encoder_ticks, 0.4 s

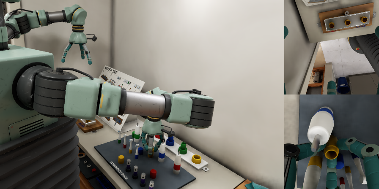R joints 80 53 -98 108 -129 91 68, 456 -279 46, 0 0 -100, -79 61 0, 21, tips 0 -19 146, 16 9 146, -16 9 146. L joints 113 36 -100 71 -116 124 -98, 576 271 338, 0 0 -100, 0 -100 0, 142, tips 0 82 147, 71 -41 147, -71 -41 147. Torso joints 377. Base. Camera -285 -644 593, 81 47 -34, 52 -85 7
2956,2649,935,3280,585,3088,2821,21,0,-19,146,16,9,146,-16,9,146,3339,2452,909,2855,724,3456,933,142,0,82,147,71,-41,147,-71,-41,147,377,0,0,2048

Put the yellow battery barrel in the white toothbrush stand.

2984,2655,939,3294,597,3116,2812,5,0,-8,142,2,1,139,-3,1,140,3339,2452,909,2855,724,3456,933,142,0,82,147,71,-41,147,-71,-41,147,377,0,0,2048
